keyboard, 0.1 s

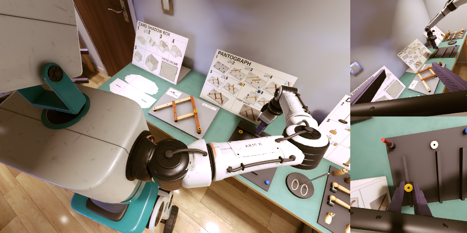R 395 748 421, 0 100 0, -80 0 -61, 22. L -392 442 569, 96 19 19, 12 32 -94, 128. Base. Camera 835, -4 82 56, 100 4 0

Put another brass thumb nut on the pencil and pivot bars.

R> a20 r4 w15 q6 x8
